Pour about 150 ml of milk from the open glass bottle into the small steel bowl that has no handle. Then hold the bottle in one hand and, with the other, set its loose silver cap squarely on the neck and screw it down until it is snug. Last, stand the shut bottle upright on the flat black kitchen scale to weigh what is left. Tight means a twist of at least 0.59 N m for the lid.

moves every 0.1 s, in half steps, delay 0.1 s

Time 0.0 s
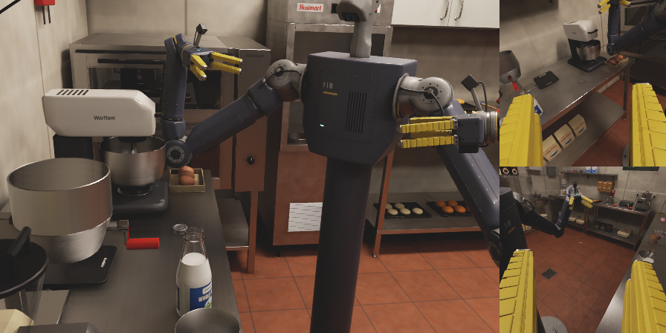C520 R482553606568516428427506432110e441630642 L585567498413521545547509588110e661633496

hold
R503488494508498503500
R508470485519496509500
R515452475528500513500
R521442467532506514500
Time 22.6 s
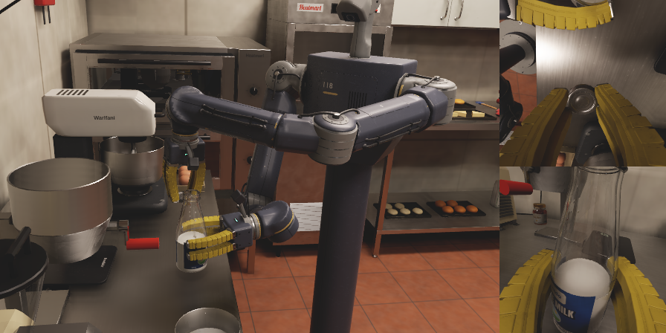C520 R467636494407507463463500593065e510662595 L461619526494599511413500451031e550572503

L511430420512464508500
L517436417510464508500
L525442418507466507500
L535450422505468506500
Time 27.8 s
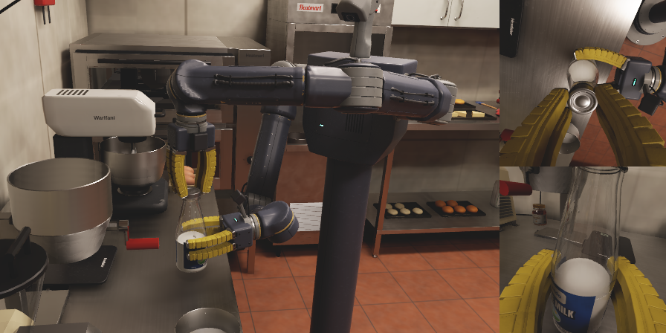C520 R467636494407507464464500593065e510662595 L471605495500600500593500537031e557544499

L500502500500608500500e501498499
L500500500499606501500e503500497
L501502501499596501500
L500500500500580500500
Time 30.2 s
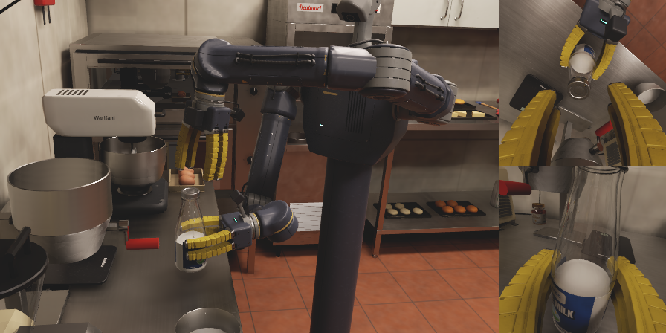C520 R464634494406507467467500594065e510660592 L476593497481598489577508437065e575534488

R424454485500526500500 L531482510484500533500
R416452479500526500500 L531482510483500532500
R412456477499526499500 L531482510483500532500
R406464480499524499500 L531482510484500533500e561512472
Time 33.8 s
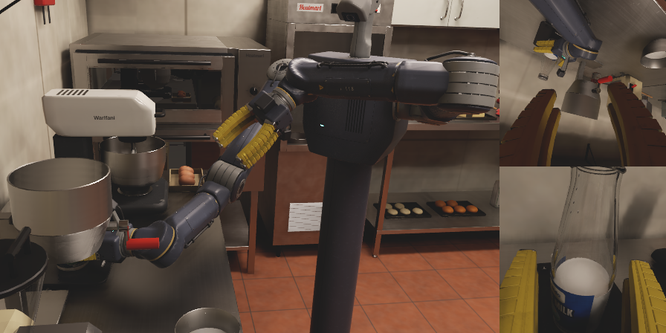C520 R400637494402507519519500598110e489628564 L492583502432564465565531431065e603537475

R583486481499500499500
R588490477499500496500
R579492474499502496500
R563496478499502496500
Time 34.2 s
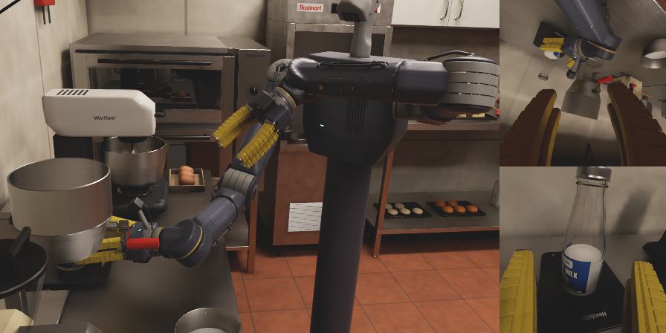C520 R419634489402510518518500598110e500631562 L492583502432564465565531431065e603537475

R546498482500500497500
R525500491500500497500
hold
hold
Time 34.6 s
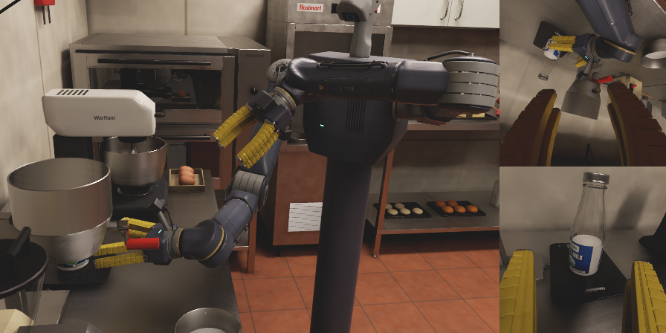C520 R425634487402512518518500598110e504630560 L492583502432564465565531431065e603537475

hold
hold
hold
hold
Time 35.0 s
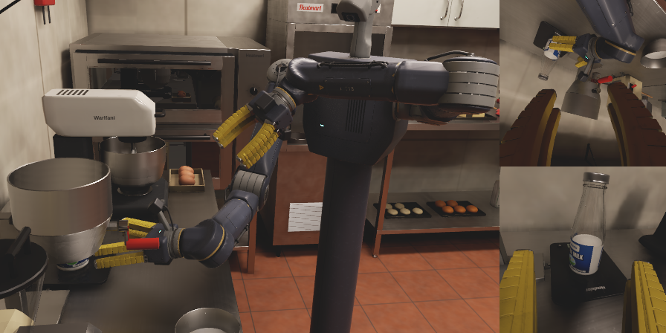C520 R425634487402512518519500598110e504630560 L492583502432564465565531431065e603537475

hold
hold
hold
hold
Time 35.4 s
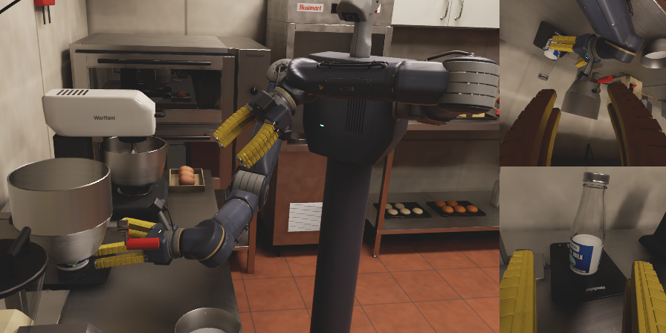C520 R425634487402512518519500598110e504630560 L492583502432564465565531431065e603537475

hold
hold
hold
hold
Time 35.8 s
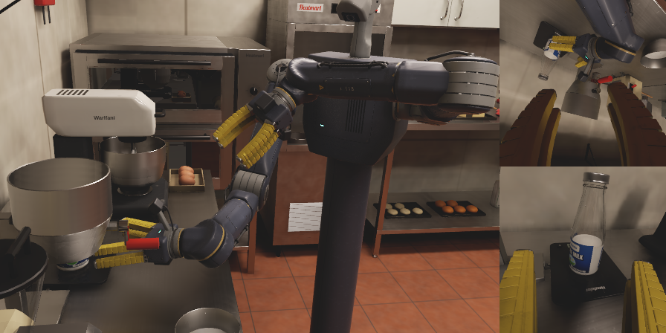C520 R425634487402512518519500598110e504630560 L492583502432564465565531431065e603537475

hold
hold
hold
hold
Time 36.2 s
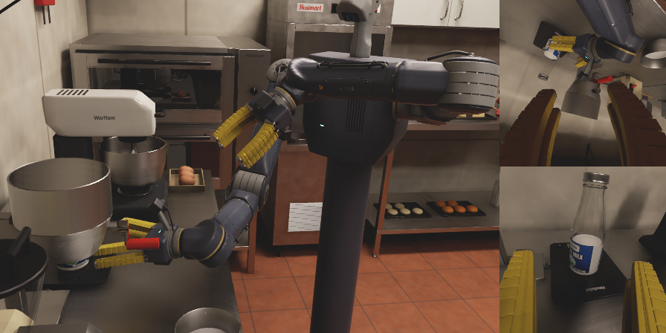C520 R425634487402512518519500598110e504630560 L492583502432564465565531431065e603537475

done
